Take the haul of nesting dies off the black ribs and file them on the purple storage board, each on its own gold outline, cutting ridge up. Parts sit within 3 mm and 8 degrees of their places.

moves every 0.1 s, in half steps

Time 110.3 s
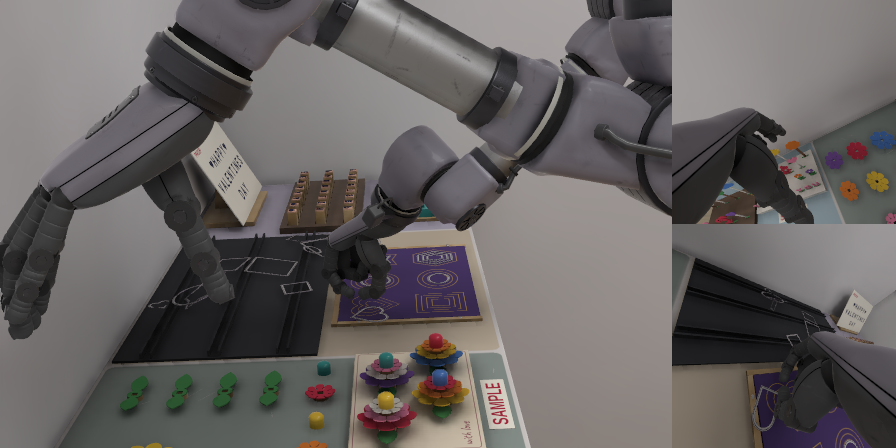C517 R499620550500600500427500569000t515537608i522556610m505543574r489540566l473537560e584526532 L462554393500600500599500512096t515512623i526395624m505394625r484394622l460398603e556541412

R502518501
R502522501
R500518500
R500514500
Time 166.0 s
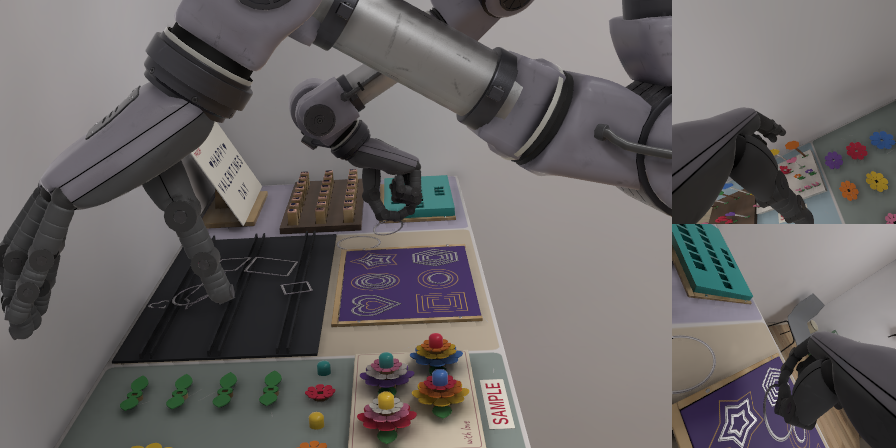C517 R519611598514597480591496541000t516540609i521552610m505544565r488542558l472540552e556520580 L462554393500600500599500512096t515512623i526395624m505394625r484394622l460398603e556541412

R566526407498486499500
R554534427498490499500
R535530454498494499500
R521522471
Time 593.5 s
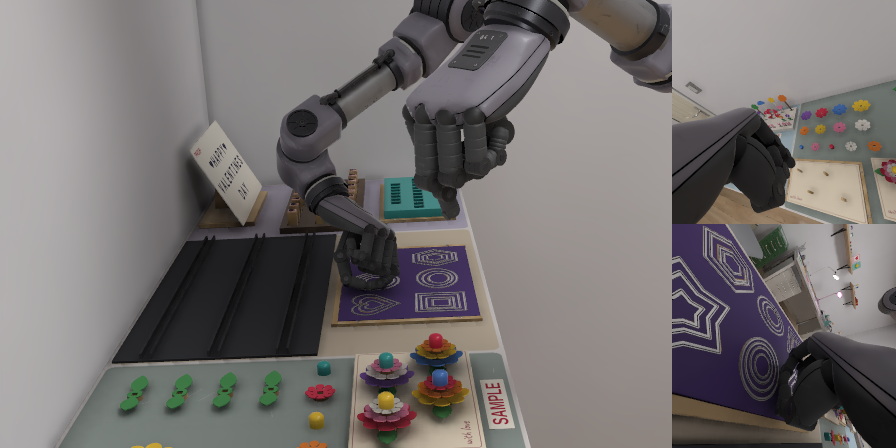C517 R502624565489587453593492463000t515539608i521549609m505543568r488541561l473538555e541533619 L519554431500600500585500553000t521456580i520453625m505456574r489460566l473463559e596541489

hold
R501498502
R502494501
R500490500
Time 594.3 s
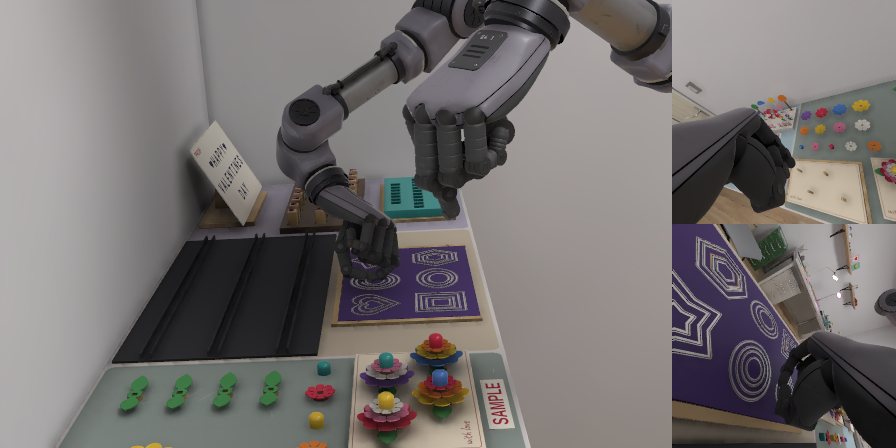C517 R502621566489588453593492463000t515539608i521550609m505543568r488541561l473538555e543532621 L519554431500600500585500553000t521456580i520453625m505456574r489460566l473463559e596541489

R500496500
Rt501501499
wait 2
Ri500499499
R498500499
hold
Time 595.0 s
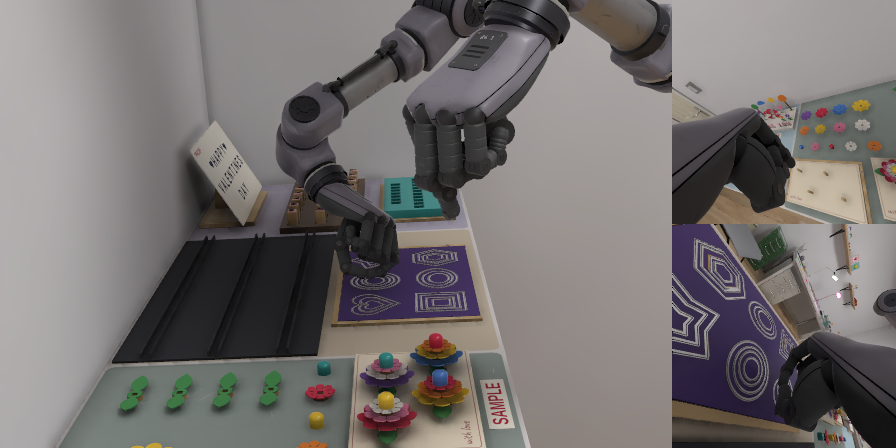C517 R502620565489587453593492463000t515539608i521550609m505543568r488541561l473538555e543532621 L519554431500600500585500553000t521456580i520453625m505456574r489460566l473463559e596541489

hold
hold
R511492493500498500500
R527482485500494500500i500498499
R552480474500486500500
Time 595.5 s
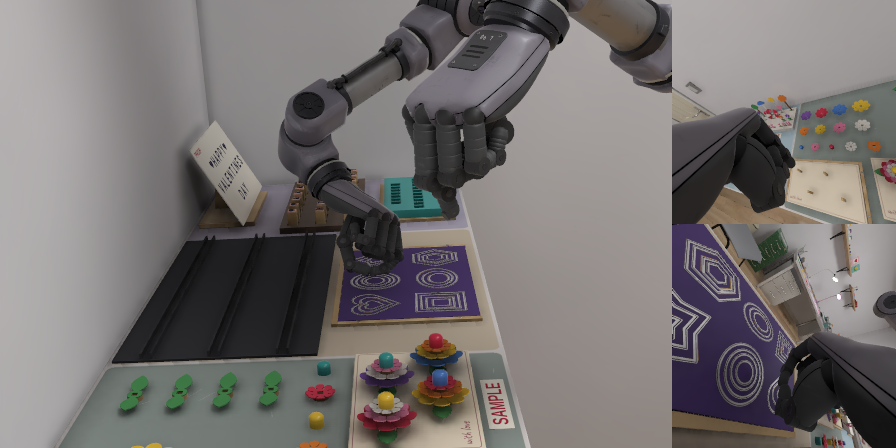C517 R505618564490588453593492465000t515539608i521550609m505543568r488541561l473538555e545531621 L519554431500600500585500553000t521456580i520453625m505456574r489460566l473463559e596541489

R571484465500482500500
R579500460500484500500
R579516461501486498500
R557522471501490498500
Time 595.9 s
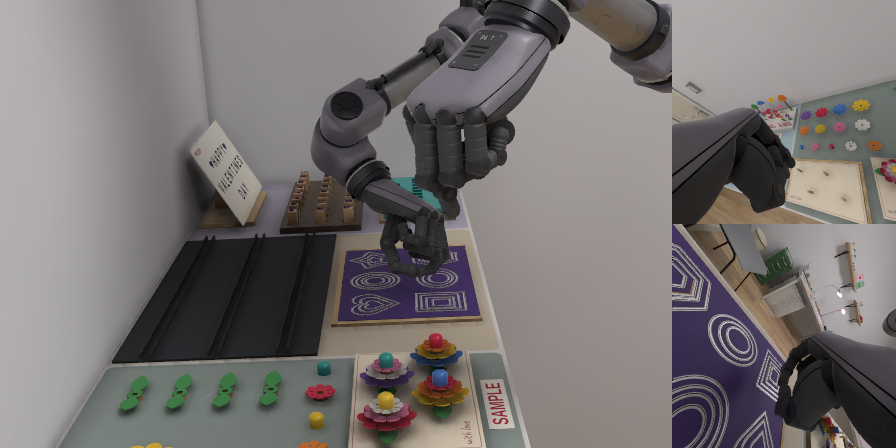C517 R522618556496588452597491477000t515539608i521550609m505543568r488541561l473538555e559532609 L519554431500600500585500553000t521456580i520453625m505456574r489460566l473463559e596541489

R530520484
R512512495500498500500
R505504497
hold
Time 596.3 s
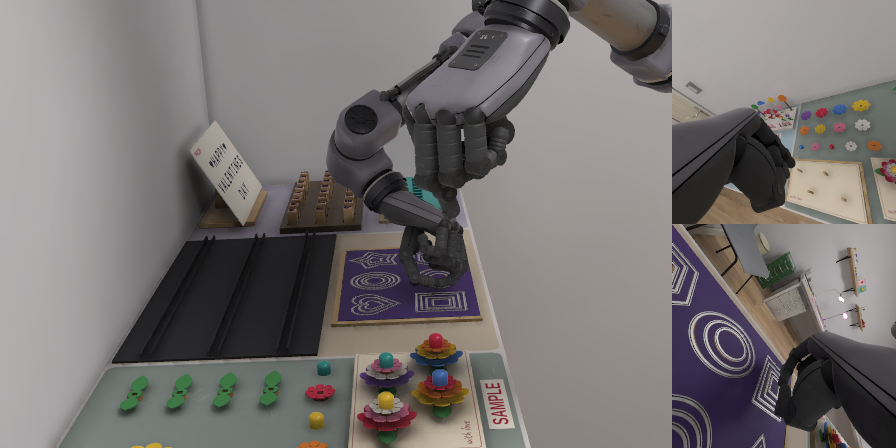C517 R526621554497587452597491479000t515539608i521550609m505543568r488541561l473538555e561532604 L519554431500600500585500553000t521456580i520453625m505456574r489460566l473463559e596541489

hold
R498506499
R498512499
R498514499502500501500
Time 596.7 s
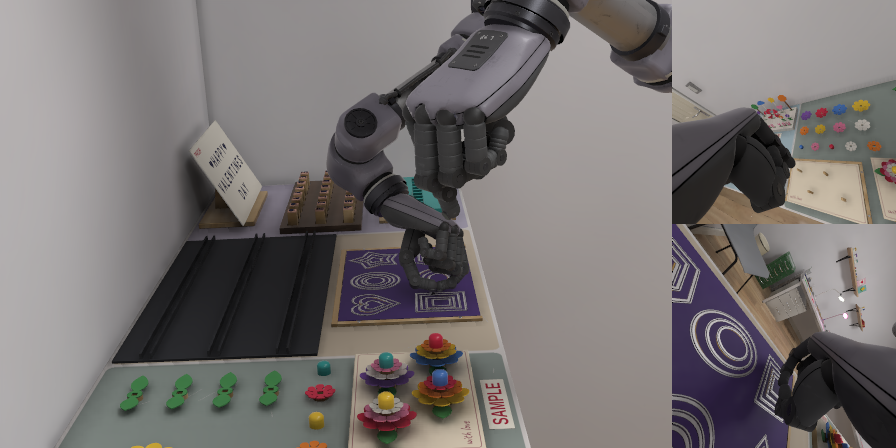C517 R526622554498587452597491479000t515539608i521550609m505543568r488541561l473538555e561532604 L519554431500600500585500553000t521456580i520453625m505456574r489460566l473463559e596541489

R500512500
R500510500
R500508500
hold
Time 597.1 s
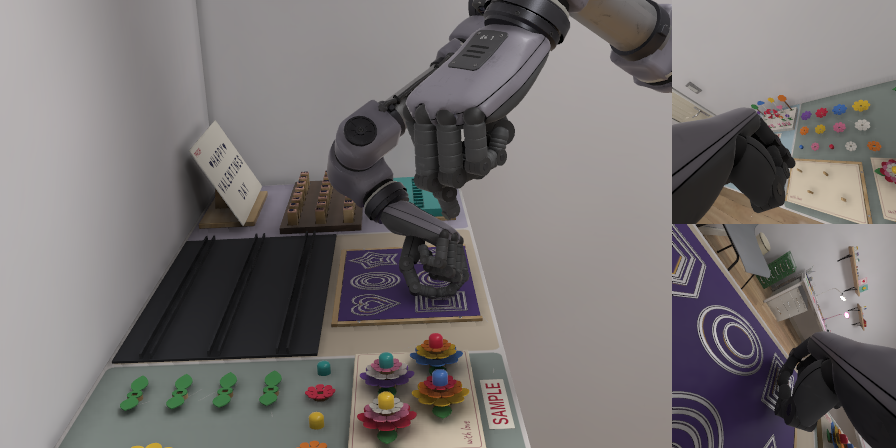C517 R526624554497588452597492479000t515539608i521549609m505543568r488541561l473538555e560533603 L519554431500600500585500553000t521456580i520453625m505456574r489460566l473463559e596541489

hold
hold
hold
R500502500
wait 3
R499502502
R501502504
R500502506
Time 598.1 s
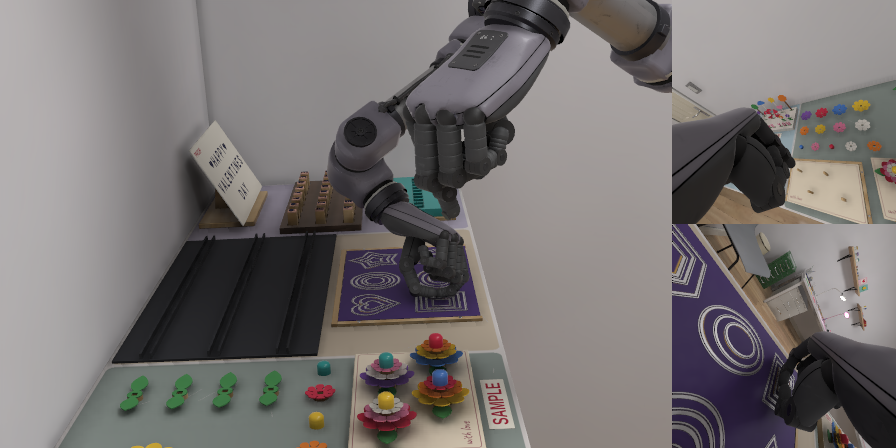C517 R526624554497588452597492479000t515539608i521549609m505543568r488541561l473538555e560533603 L519554431500600500585500553000t521456580i520453625m505456574r489460566l473463559e596541489

R501502509
Rt501505498i500496498m500500501
Rt502513493i499489492m500501500
R499498502t504520487i499483486m500501498r500501498l500501499
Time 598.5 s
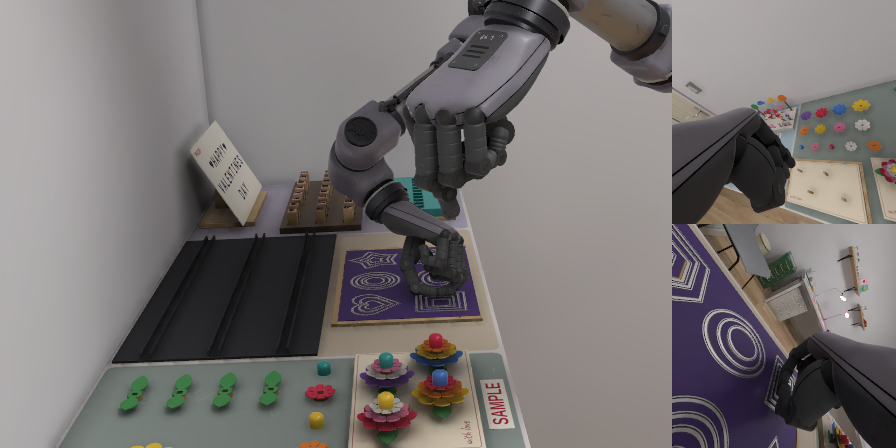C517 R526625555497588452597492479000t515540607i521549608m505543568r488541561l473538555e560533604 L519554431500600500585500553000t521456580i520453625m505456574r489460566l473463559e596541489

R499494502t504520488i498482486m500500497r500501497l500501498
R500490500m500500497
R501486498t506516492i499487490m500500497r500501498l500501498
R499484498t505503500i500498499m500501499r500500499l500500499
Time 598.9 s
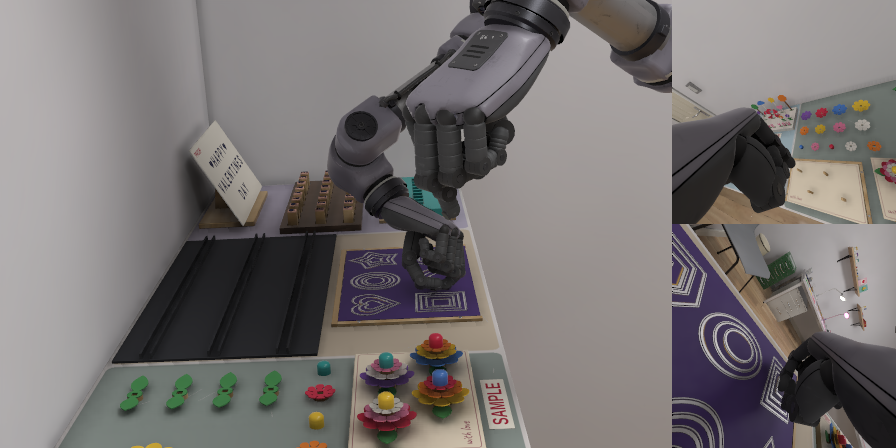C517 R526622555497588452597492479000t512548603i520542604m505544564r488542558l472540552e561532605 L519554431500600500585500553000t521456580i520453625m505456574r489460566l473463559e596541489

R500484500t503493505i501509505m500500502r500499502l500499501
R500490500m500499506r500498505l500498504
Rt503495502m500499507r500498506l500499505
Rm500500506r500499505l500499504
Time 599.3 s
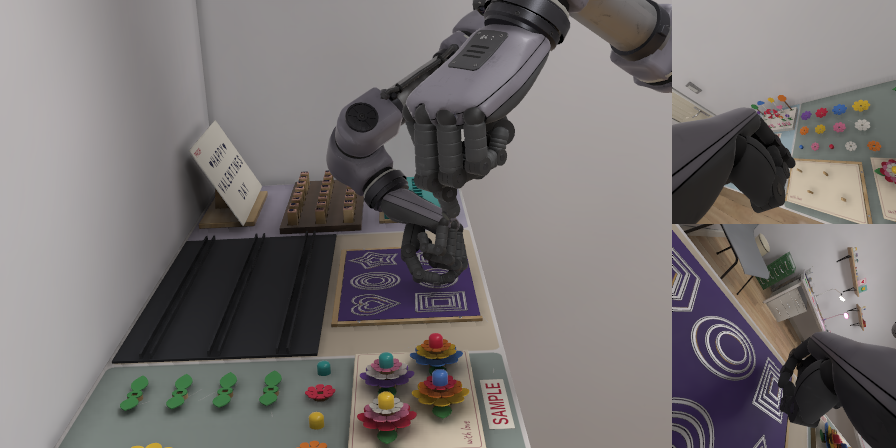C517 R526620555497588452597492479000t511545606i521548608m505543570r489540562l473538556e562532605 L519554431500600500585500553000t521456580i520453625m505456574r489460566l473463559e596541489

Rl500500503
Ri500503501m500500501l500500501
Rt502500500i500500499m500500499r500500499l500500499
R499500496m500500497r500501498l500500498
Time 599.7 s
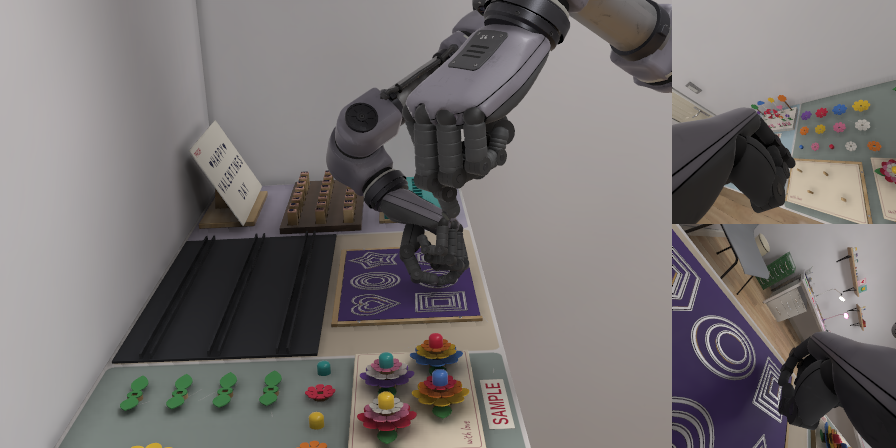C517 R526620555497588452597492479000t512542607i521550609m505544572r489540564l473538557e562532605 L519554431500600500585500553000t521456580i520453625m505456574r489460566l473463559e596541489

R496502486498500499500t502500500r500500497l500500498
R495502484m500500498r500501498
R497502491m500500498r500500498l500501499
hold
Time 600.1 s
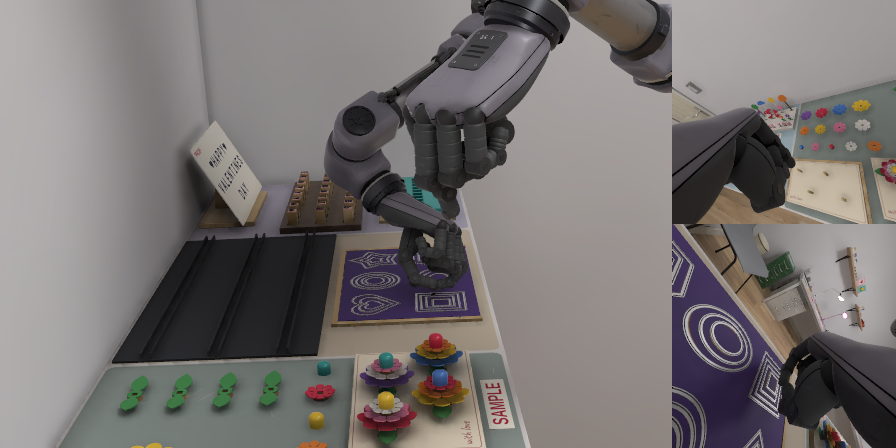C517 R525621552498588452597491479000t512542607i521550609m505544569r489541561l473539556e561533603 L519554431500600500585500553000t521456580i520453625m505456574r489460566l473463559e596541489

R498500499r500500499l500500499
hold
hold
R500506500
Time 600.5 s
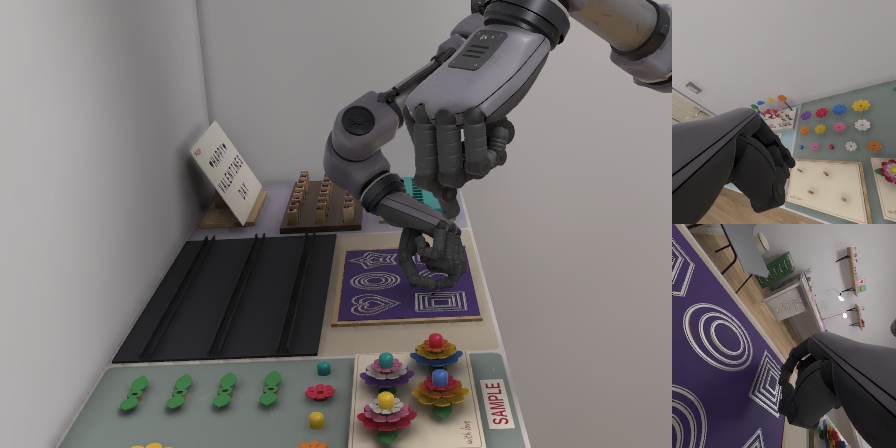C517 R525621552498587452597491479000t512542607i521550609m505544568r488541560l473538555e561533603 L519554431500600500585500553000t521456580i520453625m505456574r489460566l473463559e596541489

R500514500
R500514500
R500512500
R500510500
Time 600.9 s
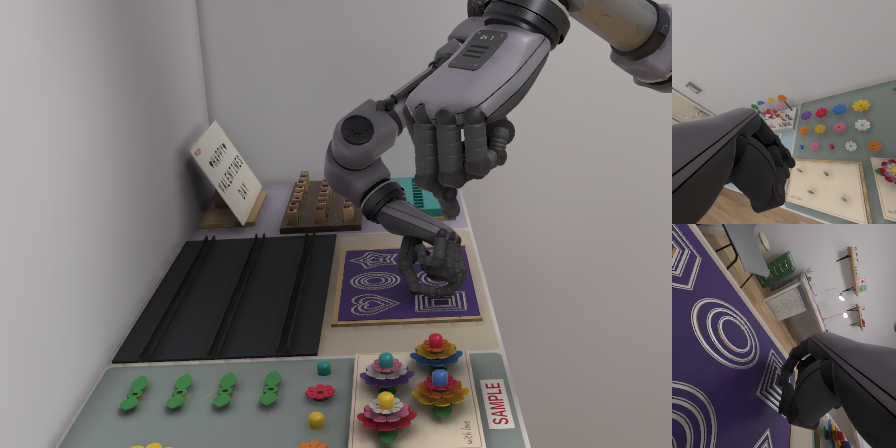C517 R525624552498587452597491479000t512542607i521550609m505544568r488541560l473538555e559533602 L519554431500600500585500553000t521456580i520453625m505456574r489460566l473463559e596541489

R500508500
Rt502501500
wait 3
R500502500
Rt501500500
hold
hold
R499502502
R501502504
R500500506
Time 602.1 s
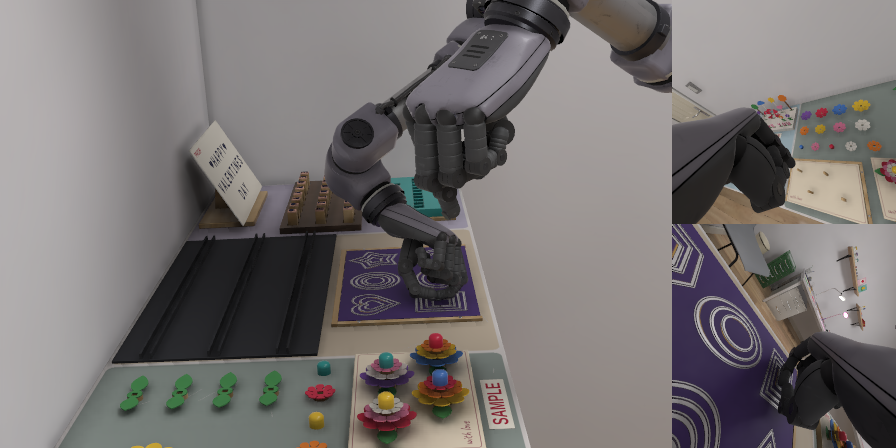C517 R525625552497587452597491479000t513542607i521550608m505544568r488541560l473538555e559534602 L519554431500600500585500553000t521456580i520453625m505456574r489460566l473463559e596541489

R500500508
hold
hold
R501498498500502500500
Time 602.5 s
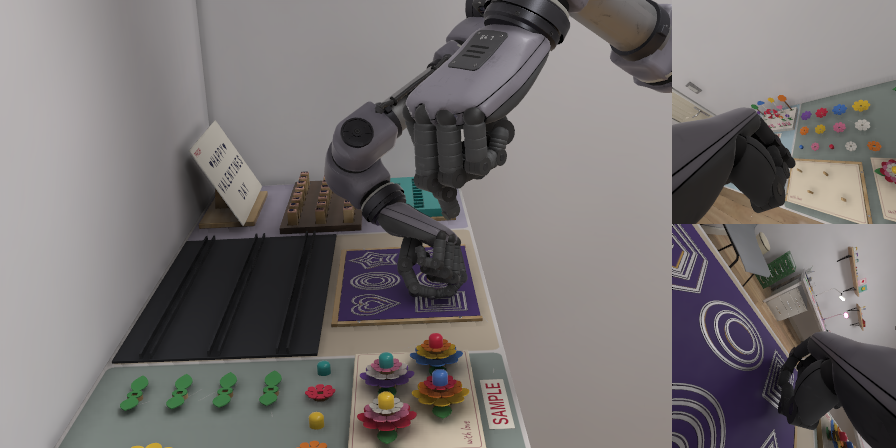C517 R525624553497588452597491479000t513542607i521550608m505544568r488541560l473538555e559533603 L519554431500600500585500553000t521456580i520453625m505456574r489460566l473463559e596541489

R501494498
R501490498
R500486500
R502484501
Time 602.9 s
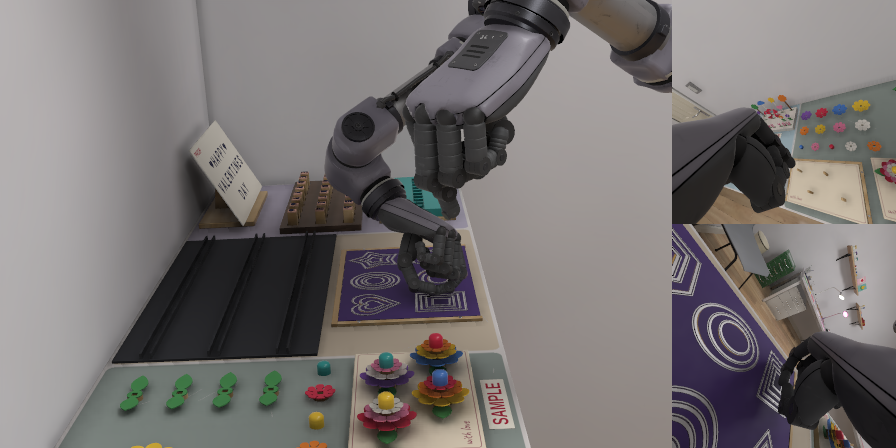C517 R525622553497588452597491478000t513542607i521550608m505544568r488541560l473538555e560533603 L519554431500600500585500553000t521456580i520453625m505456574r489460566l473463559e596541489

R500484500
R500490500
hold
Ri500500499
Ri500500499
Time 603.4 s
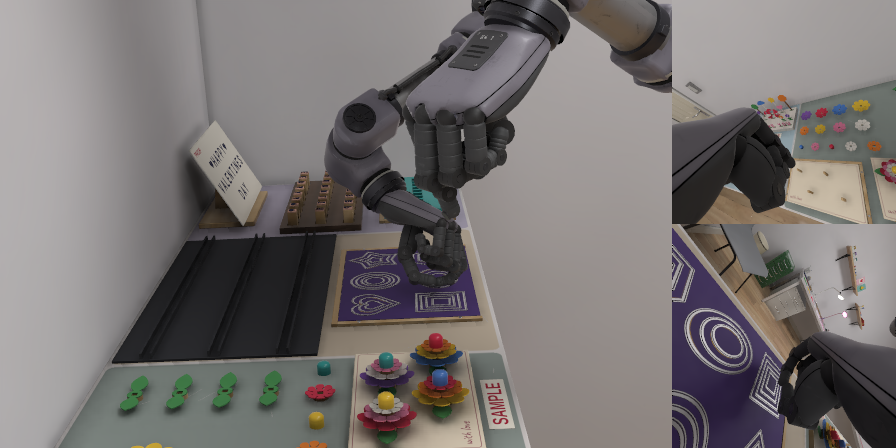C517 R525620553497588452597491478000t513542607i521551608m505544568r488541560l473538555e561532604 L519554431500600500585500553000t521456580i520453625m505456574r489460566l473463559e596541489

R499500502i500499500
R501492511500506500500i500499500
R503484526500514500500
R503480551500526500500
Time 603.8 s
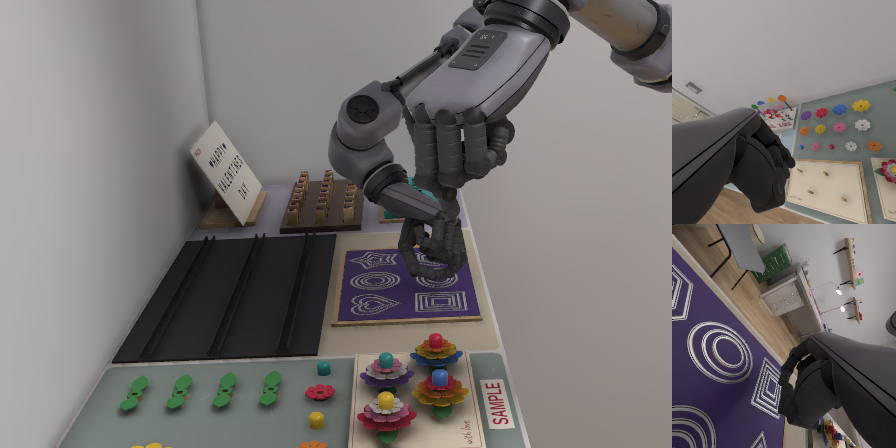C517 R525618557493588452595491471000t513542607i521551609m505544568r488541560l473538555e562530608 L519554431500600500585500553000t521456580i520453625m505456574r489460566l473463559e596541489

R503478572500538500500
R506486596499544502500
R507498607498546501500
R505512600498538499500
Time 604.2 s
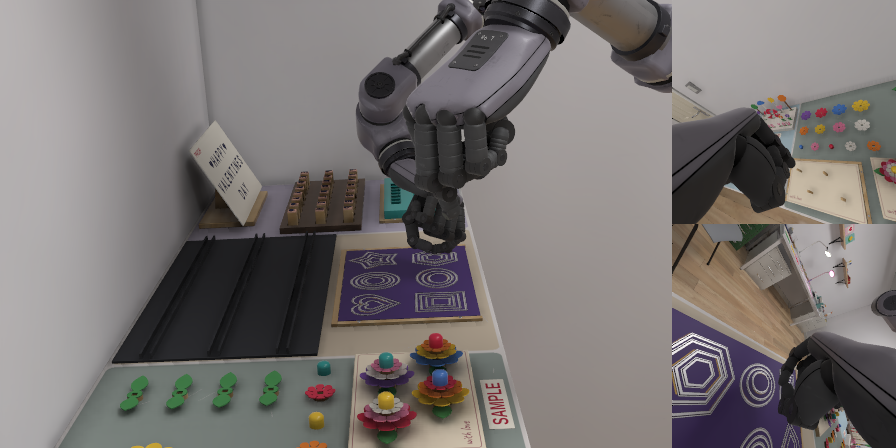C517 R526616578479588457581491442000t513542607i521551609m505544568r488541560l473538555e563517634 L519554431500600500585500553000t521456580i520453625m505456574r489460566l473463559e596541489

R503522580500528500500
R501524552499518502500
R502518534499508502500
R502510515
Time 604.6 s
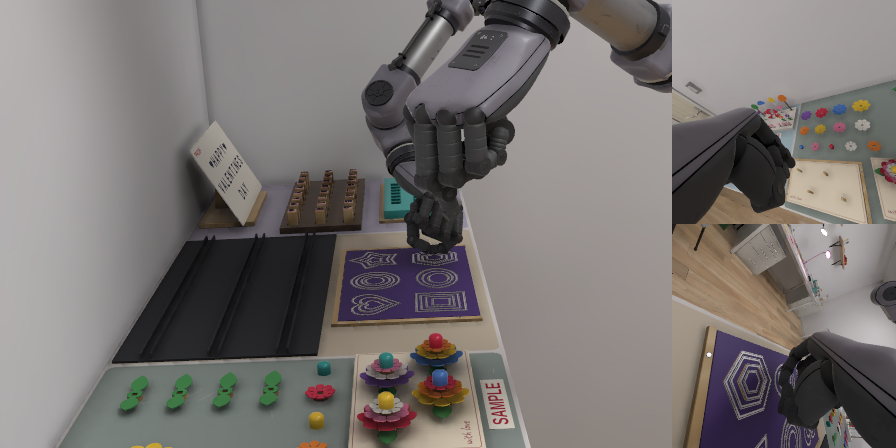C517 R526620589473587459574492433000t513542607i521551609m505544568r488541560l473538555e558511643 L519554431500600500585500553000t521456580i520453625m505456574r489460566l473463559e596541489

R501504504
hold
hold
R501506498
R501514498
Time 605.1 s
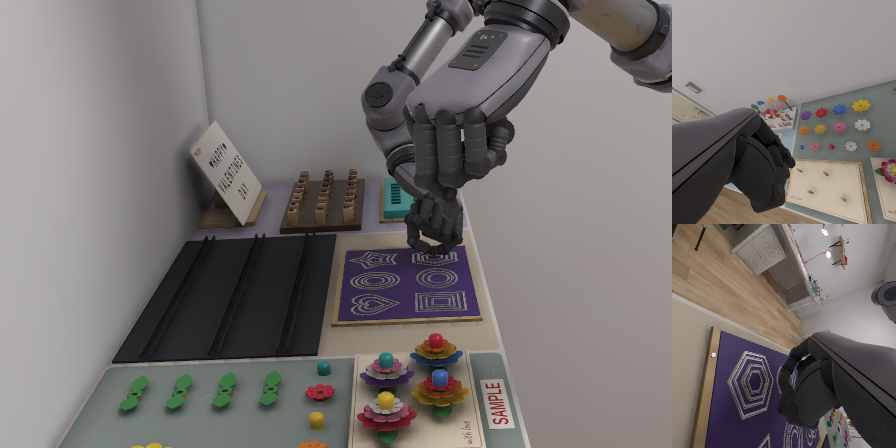C517 R526621589473587459574492433000t513542607i521551609m505544568r488541560l473538555e558512642 L519554431500600500585500553000t521456580i520453625m505456574r489460566l473463559e596541489

R499516498501502498500
R498512499
R500508500502500501500
R502508501
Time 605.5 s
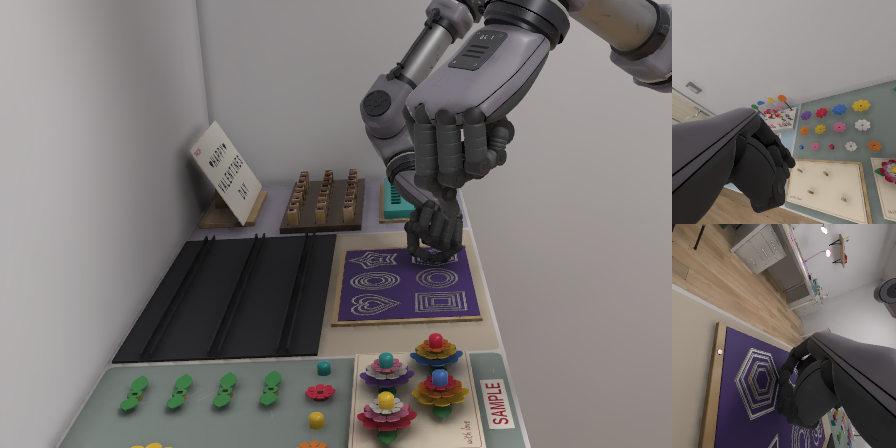C517 R526624589473588460574492433000t513542607i521551609m505544568r488541560l473538555e557514640 L519554431500600500585500553000t521456580i520453625m505456574r489460566l473463559e596541489

hold
hold
hold
R499500502
R501500502
